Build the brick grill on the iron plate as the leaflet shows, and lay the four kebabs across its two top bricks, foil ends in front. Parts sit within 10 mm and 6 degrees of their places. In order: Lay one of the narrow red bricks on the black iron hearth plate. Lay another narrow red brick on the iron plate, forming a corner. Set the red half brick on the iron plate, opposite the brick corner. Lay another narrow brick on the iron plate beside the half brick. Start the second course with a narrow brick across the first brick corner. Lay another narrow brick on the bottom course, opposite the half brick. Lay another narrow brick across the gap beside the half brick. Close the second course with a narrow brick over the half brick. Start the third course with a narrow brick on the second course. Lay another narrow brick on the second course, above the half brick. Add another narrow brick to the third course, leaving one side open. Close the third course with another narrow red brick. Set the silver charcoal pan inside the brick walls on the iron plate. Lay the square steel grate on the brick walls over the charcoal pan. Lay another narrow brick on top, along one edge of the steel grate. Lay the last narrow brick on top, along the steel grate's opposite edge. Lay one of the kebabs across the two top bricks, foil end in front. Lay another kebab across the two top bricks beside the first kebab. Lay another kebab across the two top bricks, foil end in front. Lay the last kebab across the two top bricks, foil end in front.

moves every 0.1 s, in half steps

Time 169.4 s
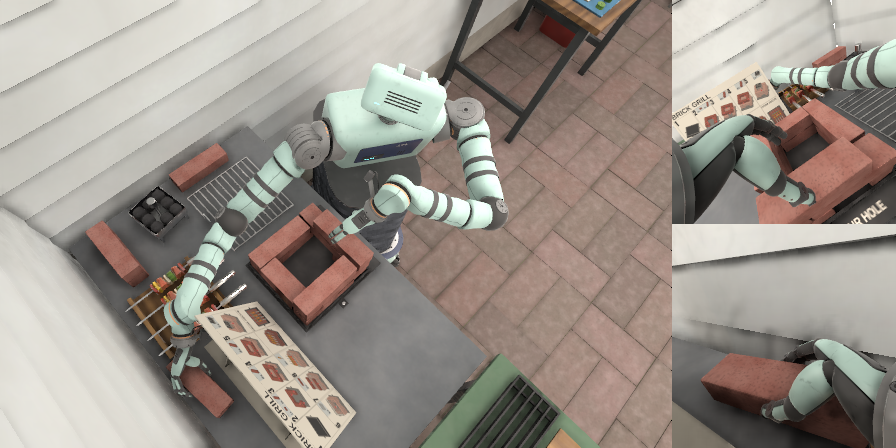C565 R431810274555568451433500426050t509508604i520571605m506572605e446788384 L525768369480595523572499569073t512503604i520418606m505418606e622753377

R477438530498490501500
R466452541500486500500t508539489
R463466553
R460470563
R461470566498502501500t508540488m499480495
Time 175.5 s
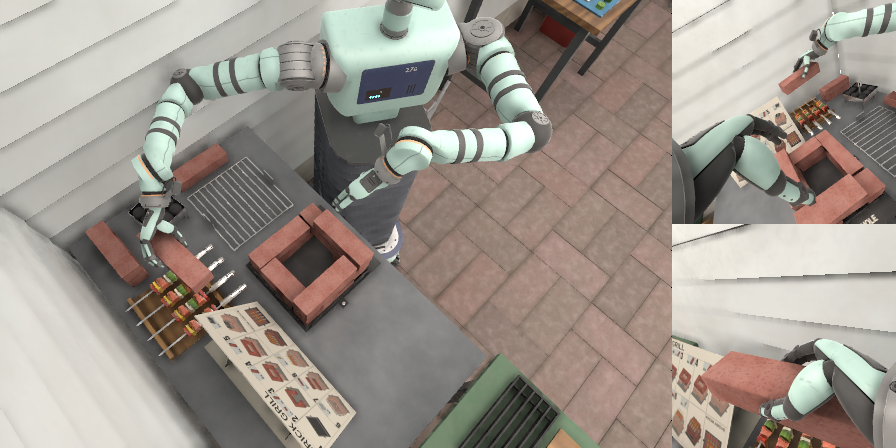C565 R424743338556568453436500423050t511508605i519571605m505571605e422727450 L525722370479595523572499569073t512503604i520418606m505418606e624692395

R509510496500472500500
R510516494500464500500 L503496503
R518518497498458501500
R529518504498456501500
R537518512498456501500
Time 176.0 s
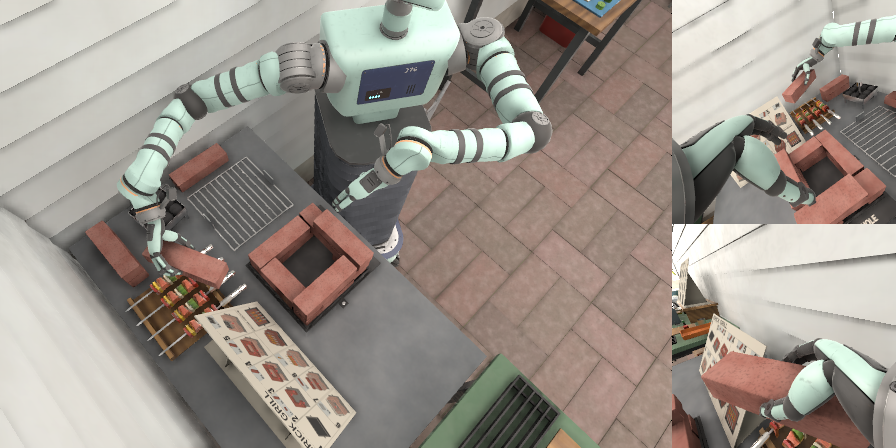C565 R429751338569568476468499405050t511508605i519571605m505571605e424733442 L525722370479595523572499569073t512503604i520418606m505418606e624692395

R544518519500456500500
R551518525500458500500
R557518531500456500500
R565520539501456502500
R572520547501456502500
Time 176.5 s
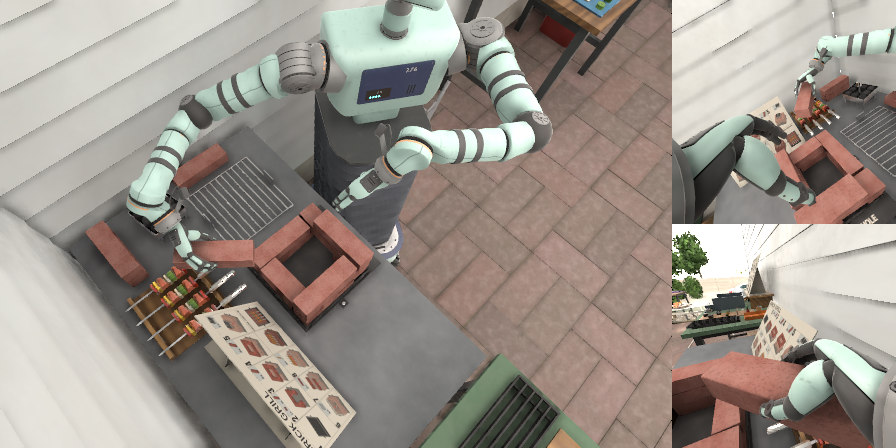C565 R445759347573568506509499400050t511508605i519571605m505571605e426737438 L525722370479595523572499569073t512503604i520418606m505418606e624692395

R579520553500458500500
R584520557500458500500
R588520562500460500500
R587518563500462500500
R587516563500464500500t508540488
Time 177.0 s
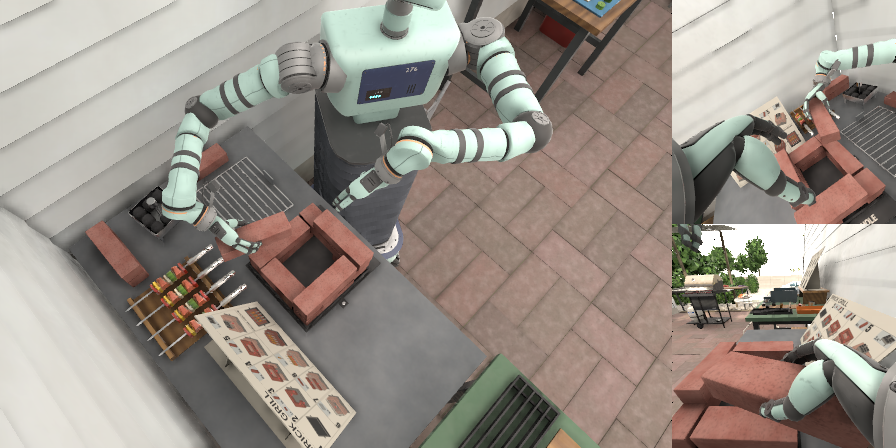C565 R467767363565569532546498411050t511508605i519571605m505571605e428742442 L526722370479595523572499569073t512503604i520418606m505418606e624691395

R587516565502466499500
R587514565503468501500e511522513
R587512565501470502500e513524512
R573508555500476500500e510516509
R552504540502484499500e507508506
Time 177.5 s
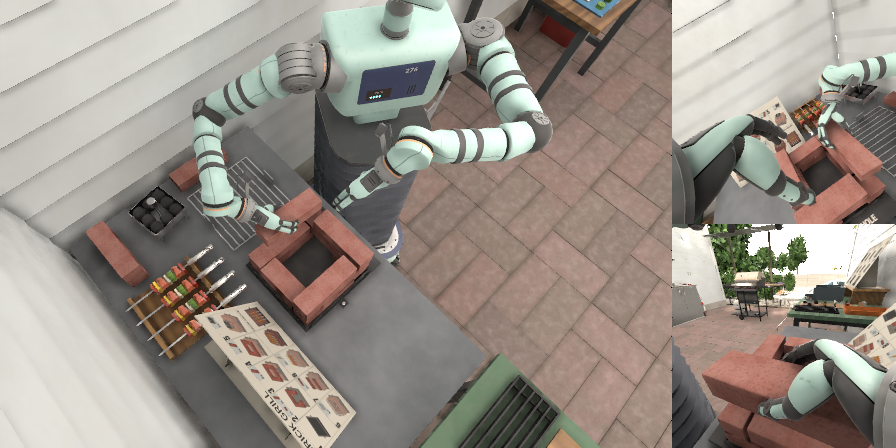C565 R488772380554569548567498426050t513508605i519571605m505571605e432748445 L526722370479595523572499569073t512503604i520418606m505418606e624692395

R530500523502490499500e503502501
R513496510
hold
hold
hold
Rt505540488
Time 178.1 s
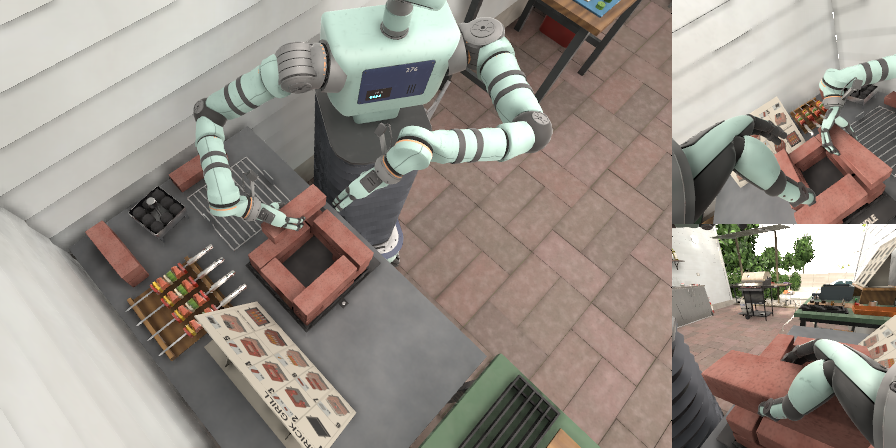C565 R490773381553569550570499428050t513508605i519571605m505571605e432749445 L525722370479595523572499569073t512503604i520418606m505418606e624691395

hold
R503494501
hold
hold
R500520500504500499500
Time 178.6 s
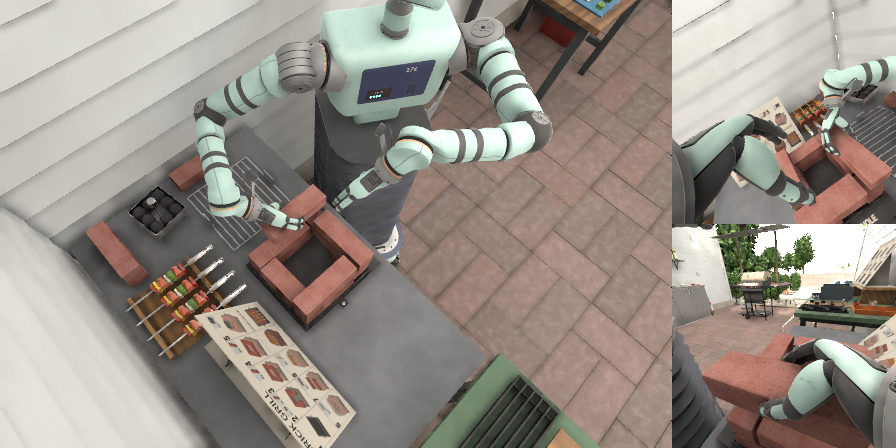C565 R490773381553569550570499428050t512508605i519571605m505571605e432749445 L526722370479595523572499569073t512503604i520418606m505418606e624691395

R497548499506502500500
R498558501
R500554500500500500500
R502540499
R500522500
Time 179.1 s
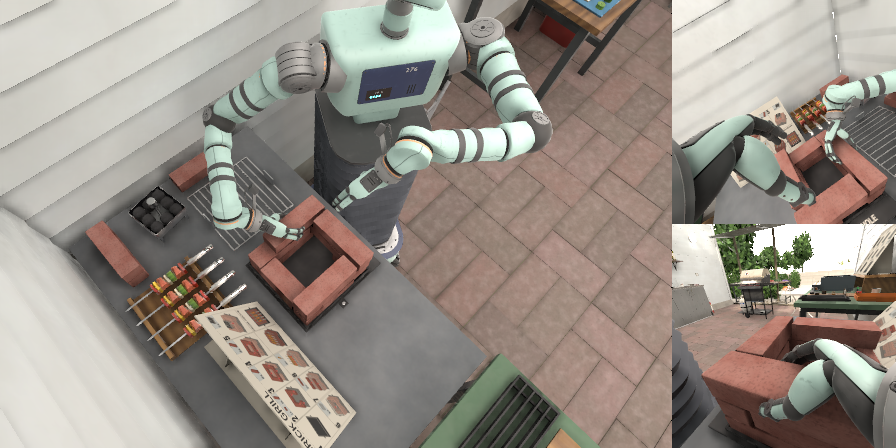C565 R490789381554567552569500428050t512508605i519571605m505571605e437755446 L525722370479595523572499569073t512503604i520418606m505418606e624691395

R500506500
hold
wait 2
R503498501t503531493i500485498m500485497
R503496501t501511499i500495500m500495499
Rt500499500i500501500m500501500
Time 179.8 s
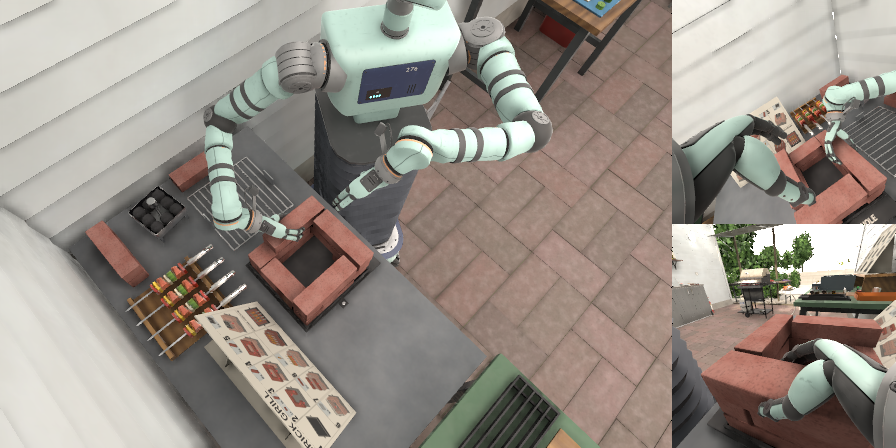C565 R490789381553567552569500428052t513507605i520572605m505572605e438755445 L526722370479595523572499569073t512503604i520418606m505418606e623691395

R503494501t500499500i499501500m500501500 L507500502t500497500i500501500m500502500
R503490501t500499500i500502500m500502500 L520512503499500498500t500491500i500507500m500508500
R503484501t500499500i500502500m500502500 L538528505500500496500t500488500i500511500m500511500
R503468501t501495499i500506500m500506500 L559544503500498494500t500488500i500510500m500511500
R504448500t501489499i500511500m500510500e485484495 L572554504499498492500t500488500i500510500m500512500
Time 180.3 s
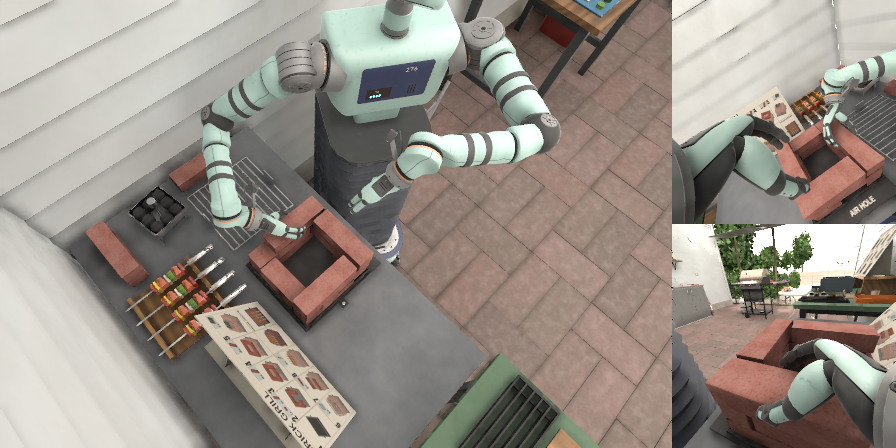C565 R490784381553567551569500428061t513503604i520577606m505576605e436754445 L535730371482596522571497570050t513491605i520429606m505429606e630695397

R513434490498500501500t500490500m500509500 L577558505501500491500t500489500i500510500m500512500
R526430477494498500500t500495501i500505500m500505500 L577560505500500489500t500489500i500511500m500512500
R544442457489498500500i500499500m500500499 L577560505498498490500i500505500m500506500
R560460440483498500500t500502500i500497500m500499500 L577562505498498490500t500497500i500506500m500504500
R568470433481496501500m500499500 L577560505501500491500t500501500i500503500
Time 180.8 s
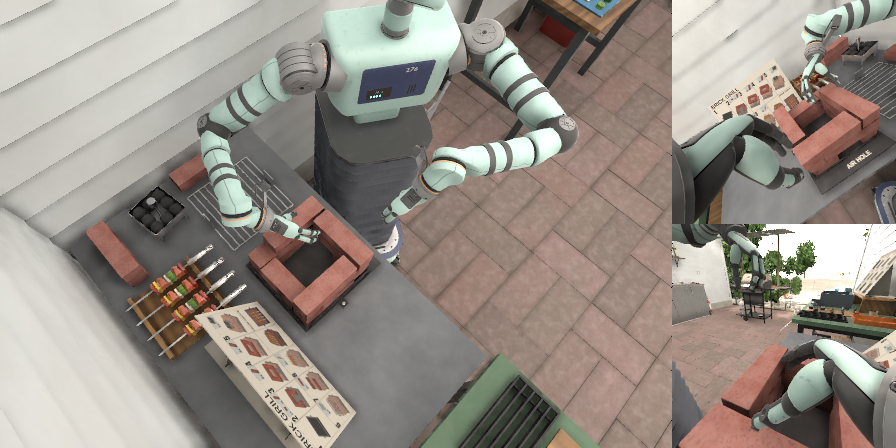C565 R501770370552573545571493430073t513496605i520582606m505582605e435751435 L556748372491597521570491571026t513480605i520440606m505441606e646703403

R570472430481496501500e539520423 L577560505501500491500t501495499i500506499m500505499
R571472430479496502500e546520424 L577560505500498489500t500499500i500502500m500501500
R572472431479498502500e547514426 L571556505501498491500
R570472432479498502500e549508427 L555542504500500494500i500499500
R570472432479498502500e554506430 L537528503
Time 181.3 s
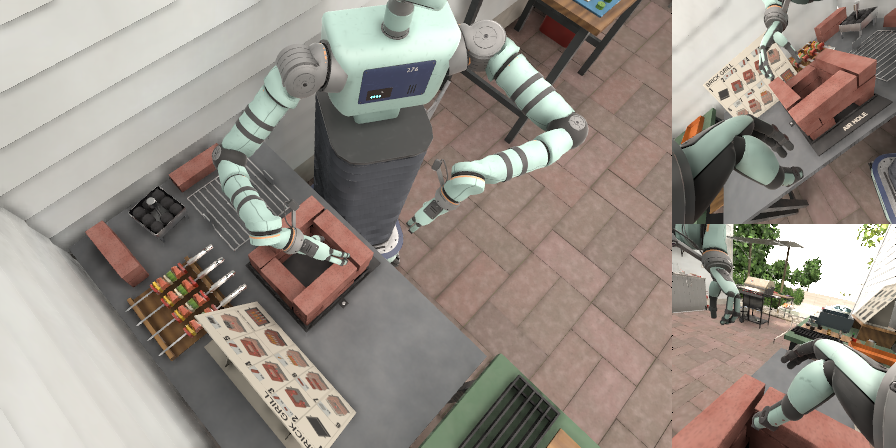C565 R520763350549580533574482435072t513497604i520581605m505582605e447755413 L574762373497598521569487571023t513479605i520443606m505443606e658711412

R572472431479498502500 L520514501499500498500
R572474431479496502500
R570474432479496502500
R570472432477498502500
R570472432477498502500
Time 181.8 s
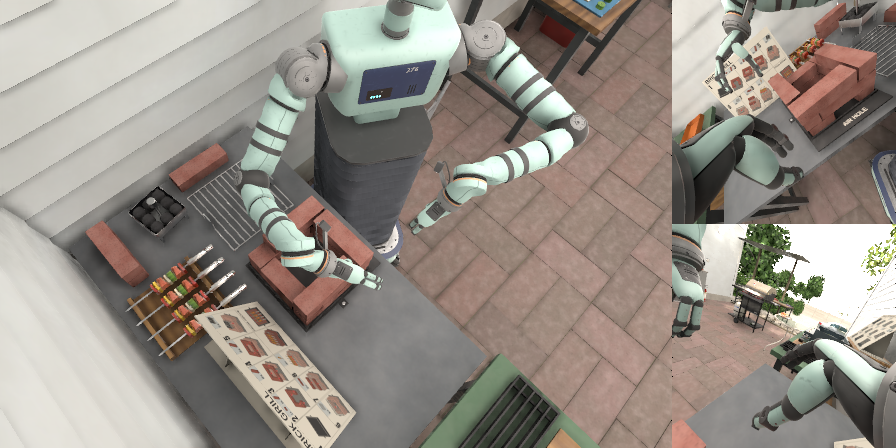C565 R539756331547586519576471442072t513496604i520581605m505582605e464752394 L576764373498598521569486571024t513479605i520443605m505443606e660711413

R571474434479498502500e574484448
R571474434479498502500e576482451
R568474437479498502500e571476455
R552480452484498502500
R535486469487498501500
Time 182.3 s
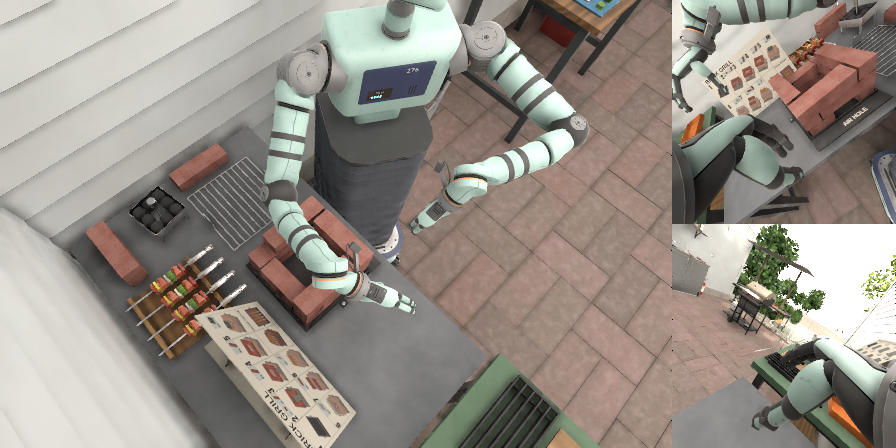C565 R555750314545589507578464450072t513496604i520581605m505582605e483746381 L576764373498598521569486571024t513479605i520443605m505443606e660712413

R520492486
R507496497
hold
hold
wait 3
R499498503
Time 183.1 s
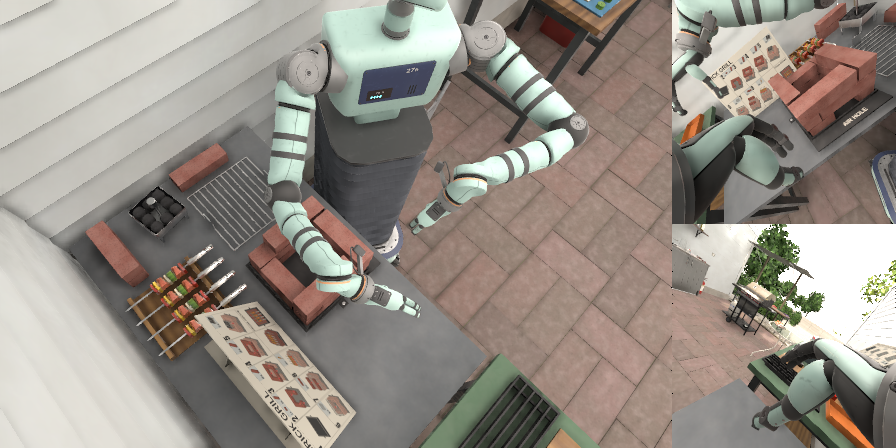C565 R557750313546589505578462450072t513496604i520581605m505582605e485745380 L576764373498598521569486571024t513479605i520443605m505443606e660712413

hold
R501496502
hold
hold
B501500497
B502502490
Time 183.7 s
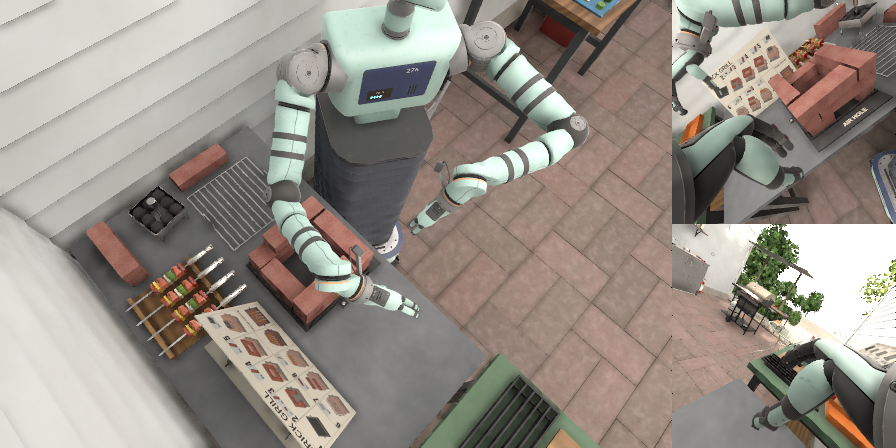C565 R555750313546589505578462450072t513496604i520581605m505582605e485745380 L575764372498598521569486571024t513479605i520443605m505443606e659712412

B504504479
B506506467
B509508457
B511510447
B512511439
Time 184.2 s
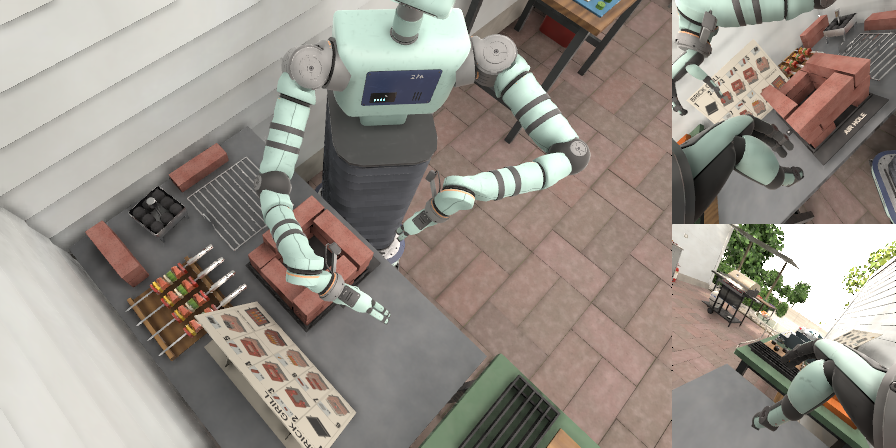C565 R537750310546589497569463438072t513496604i520581605m505582605e478745387 L566764366501598521580486559024t513479605i520443605m505443606e655711395

B513512433
B514513429
B515514425
B516514423
B516514424
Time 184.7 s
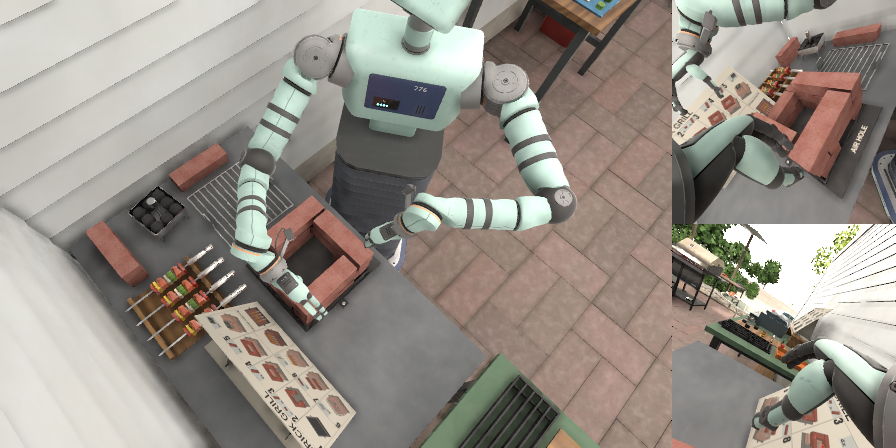C565 R502750314543589485549463421072t513496604i520581605m505582605e467745404 L545764359507598520593486534024t513479605i520443605m505443606e640711362

L501498502499500498500 B515513426
B514513429
B513512434
B511511442
B509509450
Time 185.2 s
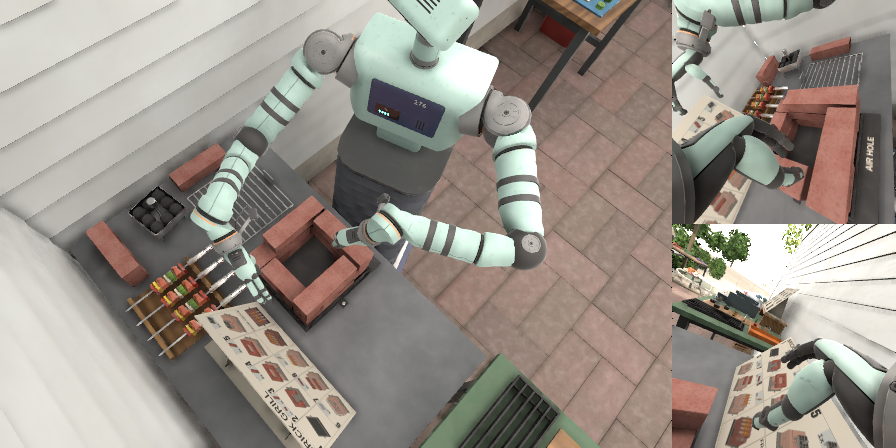C565 R473750324538589475528463412072t513496604i520581605m505582605e461745422 L527764358512598517598486510024t513479605i520443605m505443606e617711336

B508507459
B506506470
B504504481
B502502492
hold
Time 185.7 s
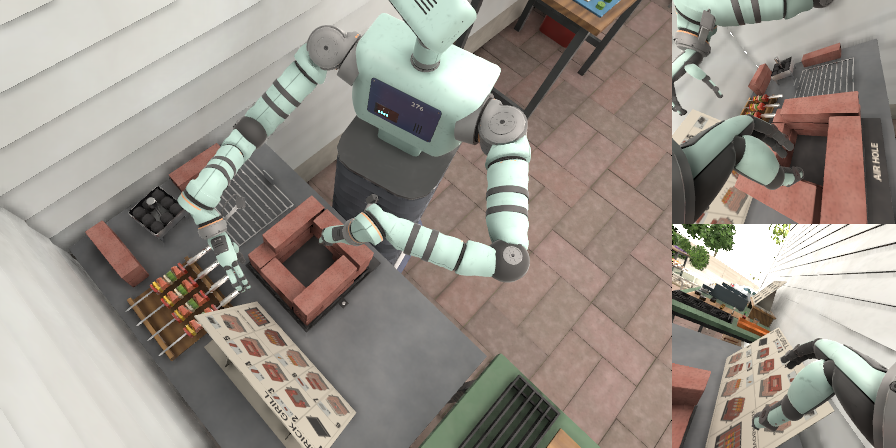C565 R464750329536589472521463410072t513496604i520581605m505582605e461745429 L520764358514598516599486502024t513479605i520443605m505443606e607711328

hold
hold
hold
hold
hold
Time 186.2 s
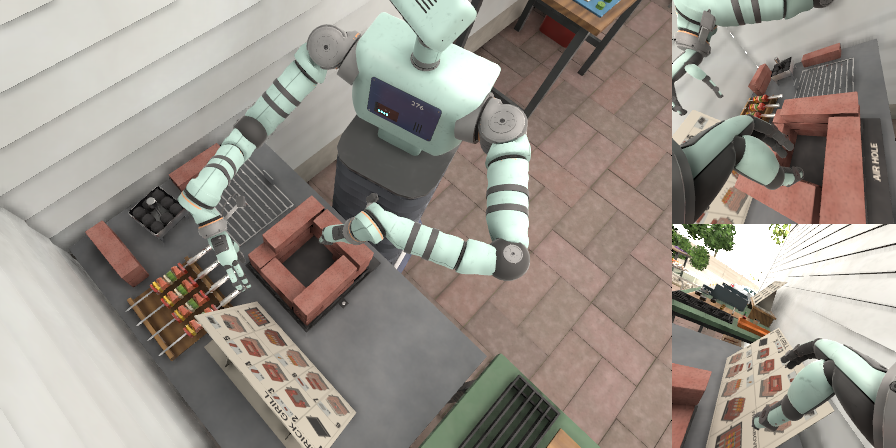C565 R464750330536589471521463410072t513496604i520581605m505582605e461745428 L520764359514598516599486502024t513479605i520443605m505443606e607711328

R492508523501514497500
R481518550502530495500
R472526571503542492500
R466534584503550490500
R464538589505554490500e518554596
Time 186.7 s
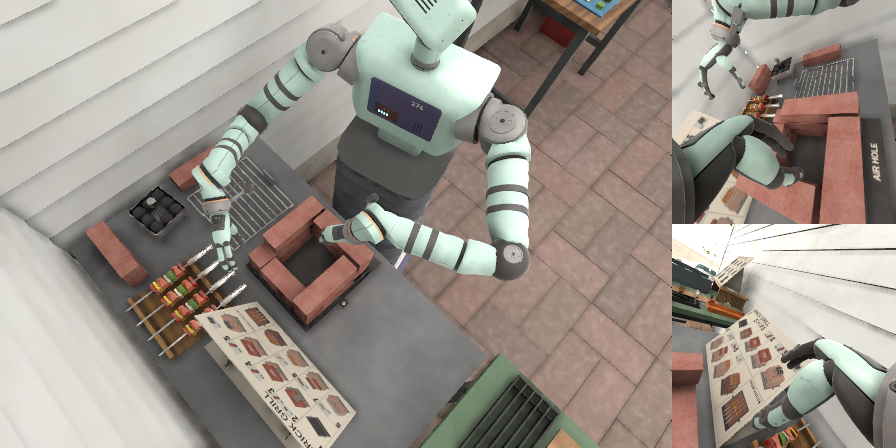C565 R456758346530588462485465408072t513496604i520581605m505582605e460755447 L520764359514598516599486502024t513479605i520443605m505443606e607711328

R463538587505554490500e529550587
R464538585505556490500e537544580
R464538585505556490500e545542573
R465538587507554491500e552540562
R463538587507554491500
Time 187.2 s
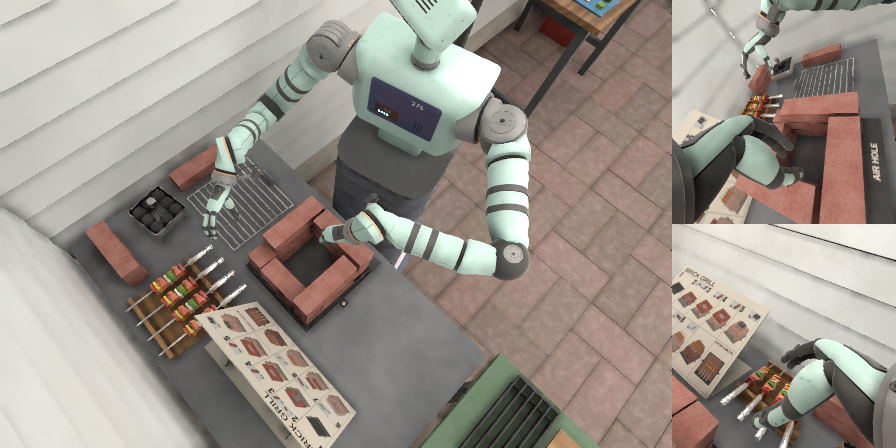C565 R445768370516587454437473427072t513496604i520581605m505582605e471768469 L520764359514598516599486502024t513479605i520443605m505443606e607711328

R462538585505556490500
R464540585505556490500
R464540585507556491500
R462540585507556491500
R464540585506556489500
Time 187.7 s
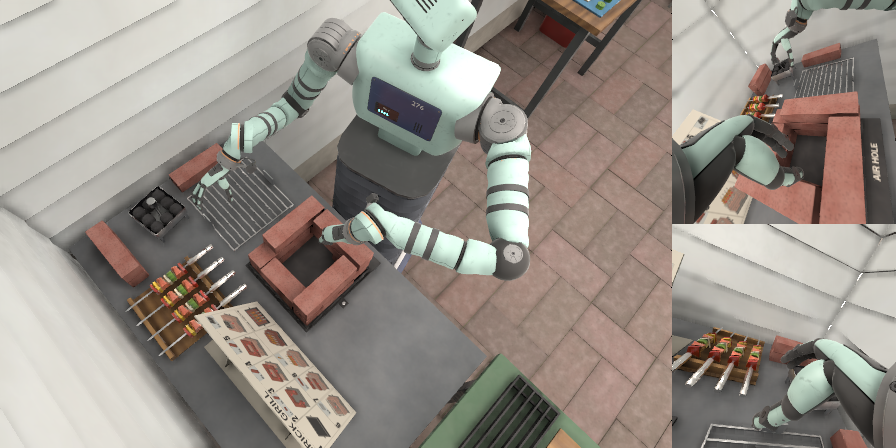C565 R434779393499588453407483469072t513496604i520581605m505582605e488775480 L520764359514598516599486502024t513479605i520443605m505443606e607711328

R464540585506556489500
R464540585507556491500
R464540585507556491500e533508496
R465540582506556489500e512502504
R463542583506556489500e498498507
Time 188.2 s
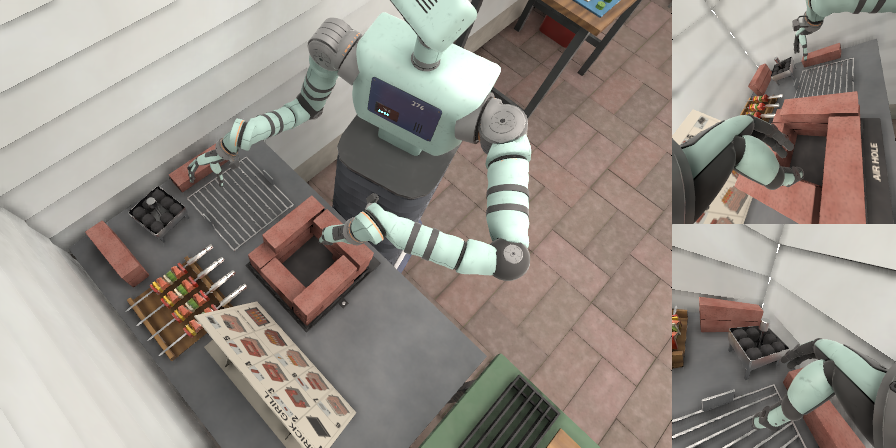C565 R423791417485591461402493521072t513496604i520581605m505582605e499778481 L520764359514598516599486502024t513479605i520443605m505443606e607711328

R462540584506556489500e500500494
R463540583506556489500e497500486
R465540580506556489500e488500485
R465536576506552489500e487500477
R472530560505542492500e489502472
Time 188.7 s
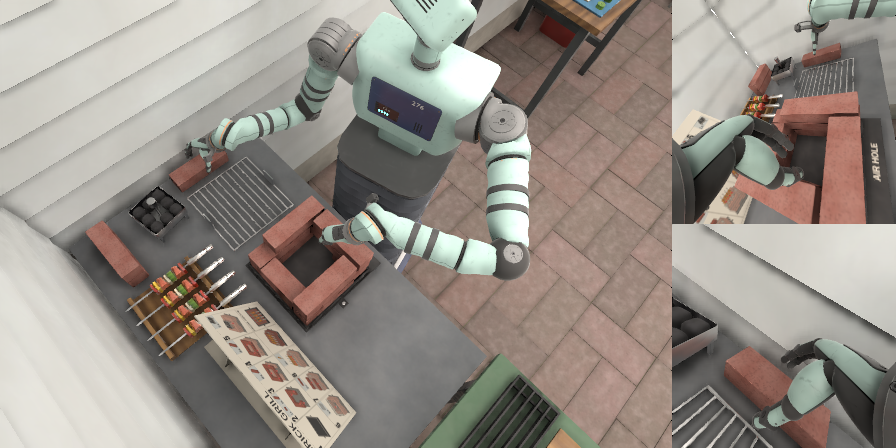C565 R411801439477594475424499565072t513496604i520581605m505582605e498778480 L520764359514598516599486502024t513479605i520443605m505443606e607711328

R482522541504530494500
R493512522502516495500
R500500504501504497500
hold
hold
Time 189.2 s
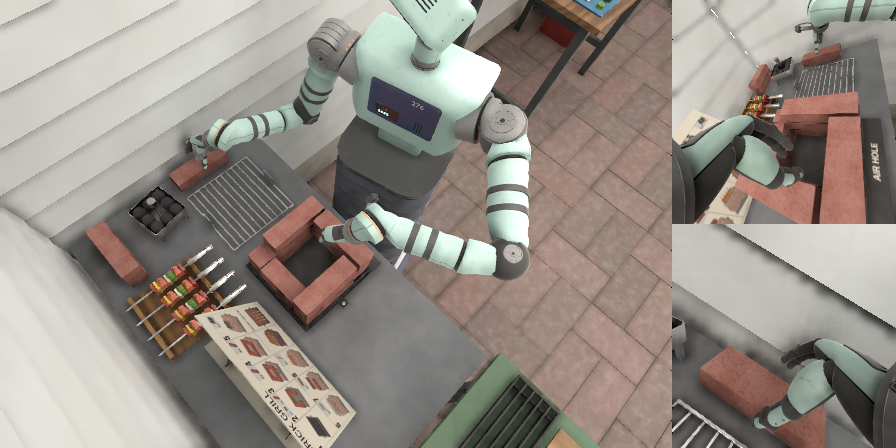C565 R410803443477595479431500573072t513496604i520581605m505582605e497778476 L520764359514598516599486502024t513479605i520443605m505443606e607711328

R502512499
R500528500
R501534502
R501534502t500504500i500498500m500497500
R501534502t500509500i500492500m500492500
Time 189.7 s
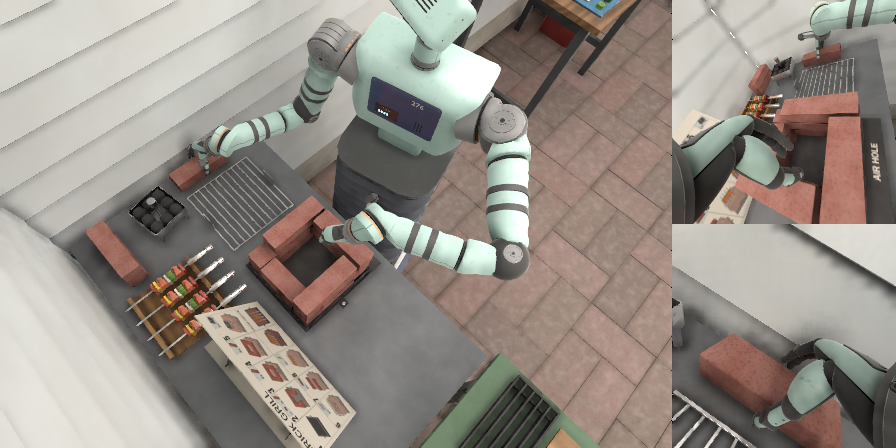C565 R409812443478595479431500573069t513498604i520580606m505581605e497778478 L520764359514598516599486502024t513479605i520443605m505443606e607711328

R501532502t500513500i500489500m500488500
R503520501t500512500i500489500m500488500e495498508
Rt500507500i500501500m500495500
Rt500508500i500497500m500497499
Rt501523497i499490500m500490498
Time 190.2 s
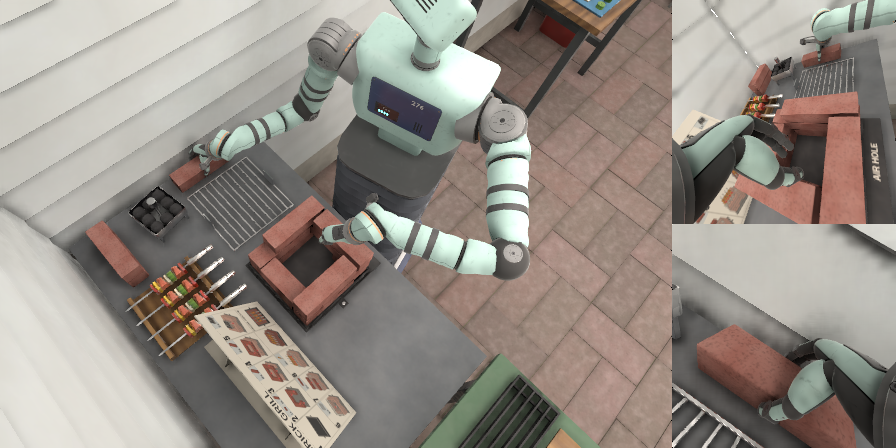C565 R409816444478595479431500573053t513507604i520574605m505573605e497778479 L520764359514598516599486502024t513479605i520443605m505443606e607711328

Rt502536491i499481498m500483496
Rt502536491m500482496
Rt503538489i499479497m499479495
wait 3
R504468499 L509482484494490507500
R506440493500498500500 L514466465490478513500
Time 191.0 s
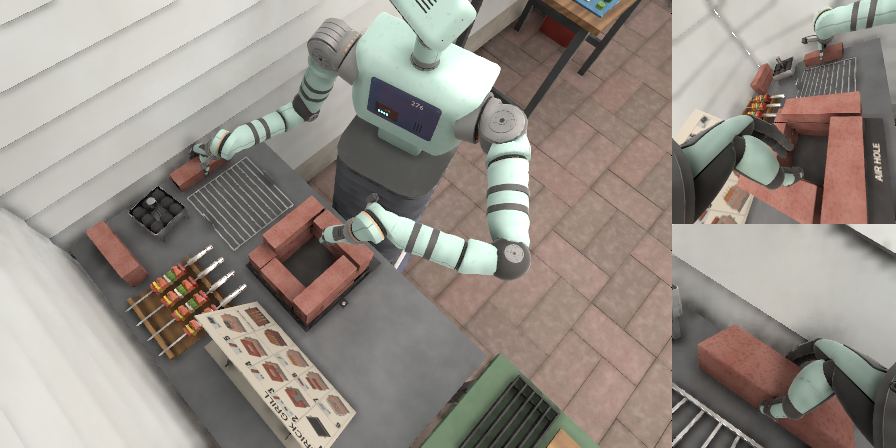C565 R409814443478595479431500573050t512509605i520572605m505572605e497778479 L521762357512598514599487506024t513479605i520443605m505443606e609710328

R518414476501488502500e496498495 L524452450486468518500
R537396458501478502500e493496503 L530444439482460524500
R549400443501472502500e496500491 L532442432478456526500
R553418432500468500500e500502478 L530442433478456526500
R556436423500464500500e495500487 L525440432480456525500
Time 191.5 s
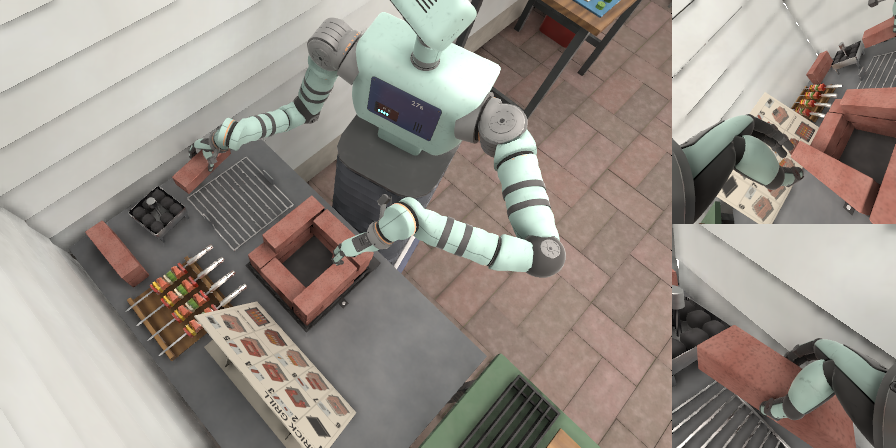C565 R419793431482595475418500557050t512509605i520572605m505572605e497778476 L526748340488599497590512541024t513479605i520443605m505443606e624705328

R558448417500460500500e487498494 L523442433480456525500
R562458416500458500500e491500488 L524444435479458523500
R563466413498458501500e496502478 L524446439481460522500
R565468413497458499500e495502470 L521456453484468519500
R565466413499458498500 L516470468488478513500
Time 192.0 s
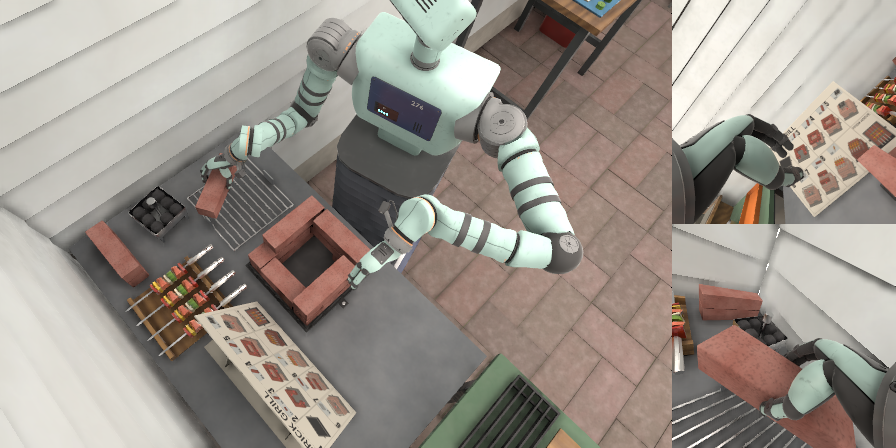C565 R436784407493595470402500522050t512509605i520572605m505572605e495778472 L531734322473592472564539567024t513479605i520443605m505443606e631702329

R565466413500458500500 L509484484494488507500
R565466413498458501500
R563466413498458501500e483494455
R563466413497458499500e469488458
R563468413499458498500e469488454
